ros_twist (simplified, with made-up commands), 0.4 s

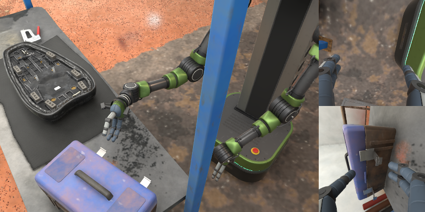R 823 -290 727, 85 33 -40, -37 -15 -92, 69, tips 0 -43 145, 12 43 146, -12 43 146. L 409 68 330, 0 0 -100, -100 0 0, 126, tips 0 75 145, 12 -74 147, -12 -74 147. Camera 1211 328 1679, -50 -44 -74, -66 75 0

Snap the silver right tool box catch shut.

right_twist: {linear: {x: 0.000, y: 0.000, z: -0.003}, angular: {x: 0.00, y: 0.00, z: 0.00}}
right_gripper: {position: 0.069}
right_thumb: {thumb_x: 0.000, thumb_y: 0.000, thumb_z: 0.000}
right_index: {index_x: 0.000, index_y: 0.000, index_z: 0.000}
right_middle: {middle_x: 0.000, middle_y: 0.000, middle_z: 0.000}
left_twist: {linear: {x: 0.000, y: 0.000, z: -0.003}, angular: {x: 0.00, y: 0.00, z: 0.00}}
left_gripper: {position: 0.126}
left_thumb: {thumb_x: 0.000, thumb_y: 0.000, thumb_z: 0.000}
left_index: {index_x: 0.000, index_y: 0.000, index_z: 0.000}
left_middle: {middle_x: 0.000, middle_y: 0.000, middle_z: 0.000}
